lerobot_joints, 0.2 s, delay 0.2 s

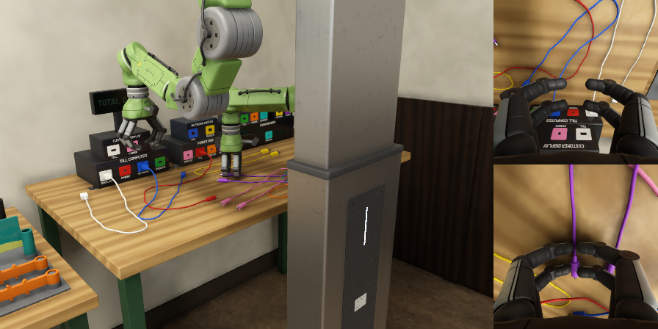R joints -21 -18 33 70 31 -102 -81, 389 -77 1, 1 0 -100, -69 73 -1, 4, tips 18 -10 131, 18 9 131, -18 9 125, -18 -16 131. L joints 1 -14 39 85 55 -142 -36, 441 206 145, 0 0 -100, 0 100 0, 24, tips 18 20 131, 18 -20 130, -18 -20 130, -18 20 131. Torso joints 841. Base. Camera -658 762 477, 72 -62 -31, -66 -75 -2
{"right_j1.pos": -21.2, "right_j2.pos": -17.9, "right_j3.pos": 33.2, "right_j4.pos": 69.8, "right_j5.pos": 31.5, "right_j6.pos": -101.7, "right_j7.pos": -80.6, "right_grip.pos": 3, "right_thumb_x.pos": 18.4, "right_thumb_y.pos": -10.4, "right_thumb_z.pos": 130.5, "right_index_x.pos": 18.4, "right_index_y.pos": 9.1, "right_index_z.pos": 130.8, "right_middle_x.pos": -18.4, "right_middle_y.pos": 8.8, "right_middle_z.pos": 124.6, "right_ring_x.pos": -18.4, "right_ring_y.pos": -16.2, "right_ring_z.pos": 130.7, "left_j1.pos": 1.1, "left_j2.pos": -14.3, "left_j3.pos": 39.3, "left_j4.pos": 84.8, "left_j5.pos": 55.1, "left_j6.pos": -141.8, "left_j7.pos": -35.7, "left_grip.pos": 19, "left_thumb_x.pos": 18.2, "left_thumb_y.pos": 20.2, "left_thumb_z.pos": 130.5, "left_index_x.pos": 18.4, "left_index_y.pos": -19.9, "left_index_z.pos": 130.2, "left_middle_x.pos": -18.4, "left_middle_y.pos": -19.9, "left_middle_z.pos": 130.2, "left_ring_x.pos": -18.4, "left_ring_y.pos": 19.6, "left_ring_z.pos": 130.6, "t1.pos": 840.9, "forward.pos": 0.0, "left.pos": 0.0, "turn_left.pos": 0.0}

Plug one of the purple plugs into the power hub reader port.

{"right_j1.pos": -21.2, "right_j2.pos": -17.3, "right_j3.pos": 32.7, "right_j4.pos": 68.9, "right_j5.pos": 31.2, "right_j6.pos": -101.5, "right_j7.pos": -80.6, "right_grip.pos": 0, "right_thumb_x.pos": 18.4, "right_thumb_y.pos": -4.1, "right_thumb_z.pos": 129.0, "right_index_x.pos": 18.4, "right_index_y.pos": 1.1, "right_index_z.pos": 128.1, "right_middle_x.pos": -18.4, "right_middle_y.pos": 12.0, "right_middle_z.pos": 128.7, "right_ring_x.pos": -18.4, "right_ring_y.pos": -12.1, "right_ring_z.pos": 128.7, "left_j1.pos": 1.1, "left_j2.pos": -14.3, "left_j3.pos": 39.5, "left_j4.pos": 84.8, "left_j5.pos": 55.2, "left_j6.pos": -142.0, "left_j7.pos": -35.6, "left_grip.pos": 19, "left_thumb_x.pos": 18.2, "left_thumb_y.pos": 20.2, "left_thumb_z.pos": 130.5, "left_index_x.pos": 18.4, "left_index_y.pos": -20.2, "left_index_z.pos": 130.4, "left_middle_x.pos": -18.4, "left_middle_y.pos": -19.8, "left_middle_z.pos": 130.2, "left_ring_x.pos": -18.4, "left_ring_y.pos": 19.8, "left_ring_z.pos": 130.2, "t1.pos": 840.5, "forward.pos": 0.1, "left.pos": 0.0, "turn_left.pos": 0.0}
